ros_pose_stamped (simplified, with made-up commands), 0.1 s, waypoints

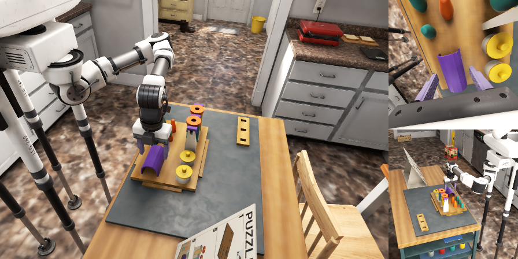R 559 -100 86, 0 -1 -100, 100 -3 0, 73. Base. Camera 748 -619 672, -9 75 -66, 98 17 7
pose: {position: {x: 0.5585, y: -0.0995, z: 0.0858}, orientation: {x: 0.718, y: 0.696, z: -0.002, w: 0.003}}
gripper: {position: 0.0732}
base: {forward: 0.0000, left: 0.0000, turn_left: 0.000}

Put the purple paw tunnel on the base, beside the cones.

pose: {position: {x: 0.5595, y: -0.0912, z: 0.1096}, orientation: {x: 0.743, y: 0.670, z: -0.003, w: 0.003}}
base: {forward: -0.0001, left: 0.0003, turn_left: 0.001}
